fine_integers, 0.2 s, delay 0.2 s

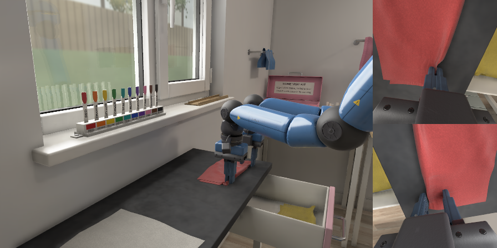R 525 -166 796, 4 0 -100, 100 0 4, 32. L 531 10 794, 0 0 -100, -100 1 0, 3. Base. Camera 260 771 1163, 48 -84 -23, -87 -50 0
52495,-16589,79566,21995,21995,441,3174,53055,1033,79408,-22136,22269,66,338,0,0,0

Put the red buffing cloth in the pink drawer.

52599,-16638,79060,22003,22002,420,2677,53228,1145,79081,-22111,22256,45,617,-2,-1,4
